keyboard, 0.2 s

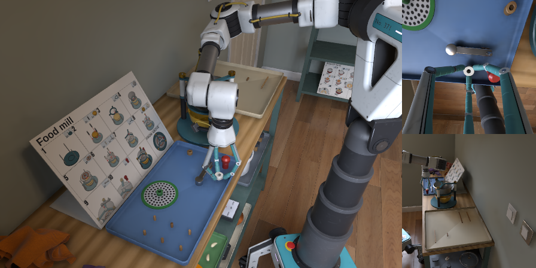R 62 693 689, 0 100 0, 76 0 65, 22, tips 0 -17 198, 15 9 199, -16 9 199. Base. Camera 717, 0 61 79, 100 -1 0

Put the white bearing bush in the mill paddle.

> r15 x15
